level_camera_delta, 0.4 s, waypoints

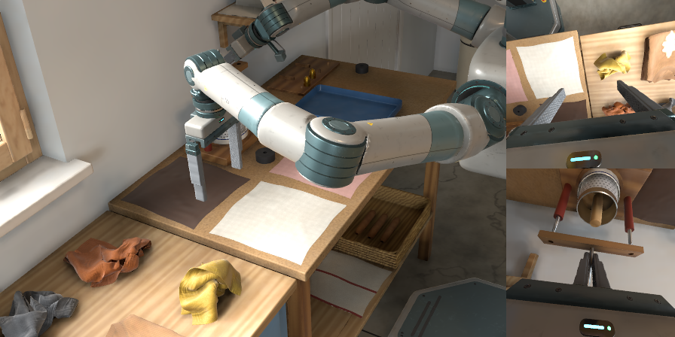R -154 737 1701, -66 64 39, -51 0 -86, 9. L -130 763 1157, 0 100 0, -53 0 -85, 128. Base. Camera 990, -4 54 84, 100 7 0

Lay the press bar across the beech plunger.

R501511500500501500491 L500500500500500500500 B500500500
